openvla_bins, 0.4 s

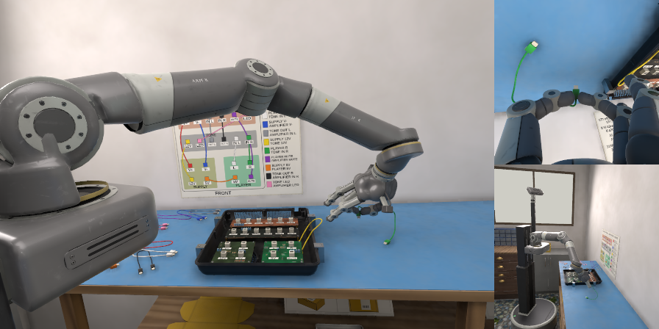R 356 152 867, -8 71 70, -99 -11 0, 4, tips 0 -16 158, 30 94 176, 0 12 161, -30 93 177. Base. Camera 437, -8 -98 -19

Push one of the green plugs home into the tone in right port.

75 137 146 128 128 128 0 128 126 129 128 128 128 128 130 130 128 128 128 128 128 128
